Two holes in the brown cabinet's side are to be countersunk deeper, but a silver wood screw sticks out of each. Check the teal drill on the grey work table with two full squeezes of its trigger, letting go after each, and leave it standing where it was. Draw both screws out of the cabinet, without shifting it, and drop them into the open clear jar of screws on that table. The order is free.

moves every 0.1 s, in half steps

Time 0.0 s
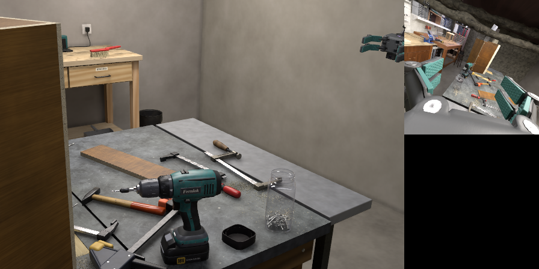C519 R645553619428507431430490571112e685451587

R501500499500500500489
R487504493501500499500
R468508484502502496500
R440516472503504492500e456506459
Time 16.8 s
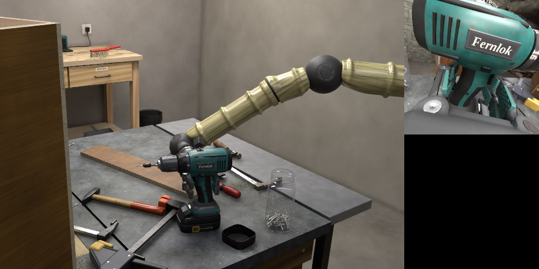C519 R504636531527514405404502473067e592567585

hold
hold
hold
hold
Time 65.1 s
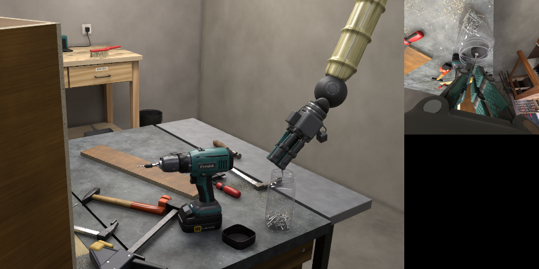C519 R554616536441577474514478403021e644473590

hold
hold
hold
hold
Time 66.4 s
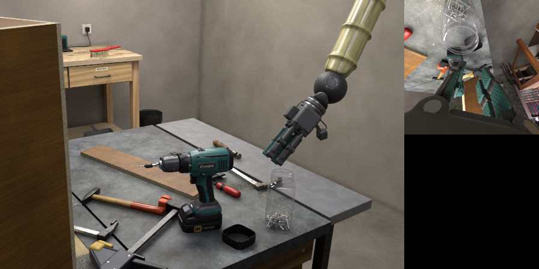C519 R550609529438573471504466406034e644473593

R449470455473524504500
R439484456473524504500
R432496460473522504500
R426502460472524502500
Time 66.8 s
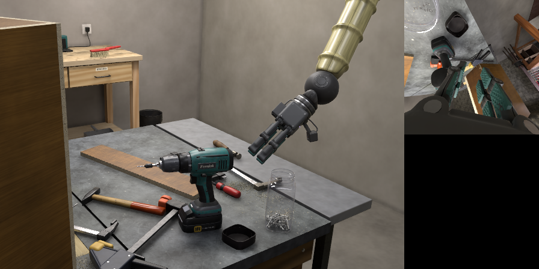C519 R537604520431565469488447416034e636480594

R424506462472524502500
R424506462472524505500
R423508463472524505500
R423508463473522504500
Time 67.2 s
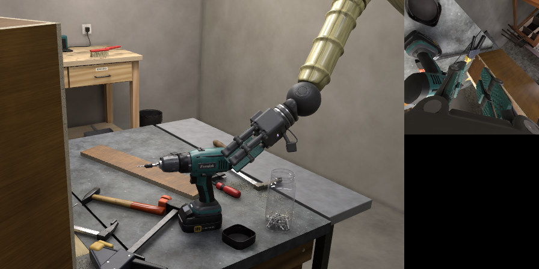C519 R520606511424558469475431433034e623494596

R423508463473522504500
R424508462470524504500
R424508462470524504500e448576492
R423508463473524504500e451572481
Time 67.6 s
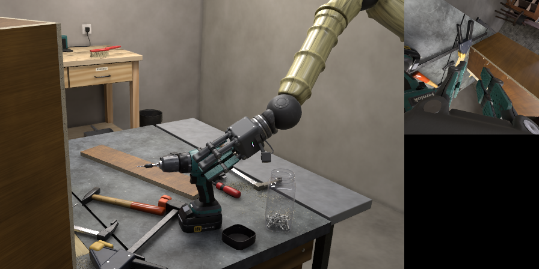C519 R503607503418550472465418454034e612508593

R423508463473524504500
R424508462473524504500
R424508462473524504500
R424508462472524505500
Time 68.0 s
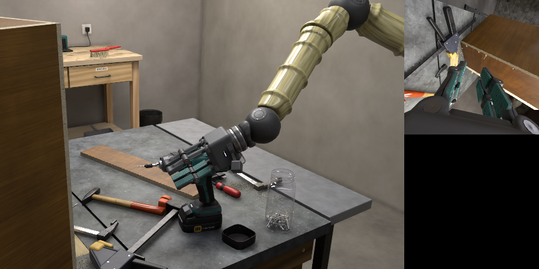C519 R485609494413544478460411479034e603522584

R424508462472524505500
R423510463473524504500
R423512466473522504500
R423516469476520504500
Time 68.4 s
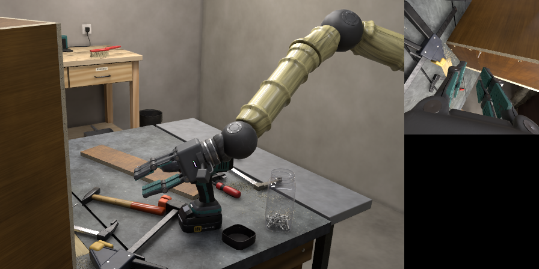C519 R468611487409539486460408506034e596535571

R420518474479518504500
R418524476489512503500
R420526480497504503500
R438520485
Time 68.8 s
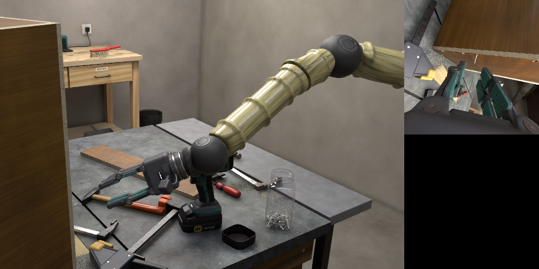C519 R450616481407537490462409518034e592550553

R459512492
R482504498
hold
R500498500
